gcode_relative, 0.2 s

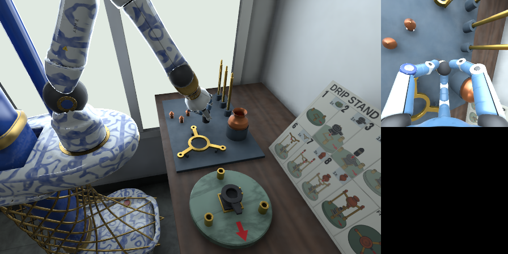R 499 71 82, 42 34 -84, 87 -41 27, 23, tips 0 -20 145, 17 9 145, -18 9 145. Base. Camera 311 -586 574, 14 75 -64, 98 -19 -1

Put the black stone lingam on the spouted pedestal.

G91 G1 X-1.7 Y-41.7 Z13.4 A-0.2 B0.1 C-5.1 S8.1
M100 (thumb) 0.0 2.0 -1.7
M100 (index) -3.2 -1.2 -2.7
M100 (middle) 2.9 -1.4 -2.7
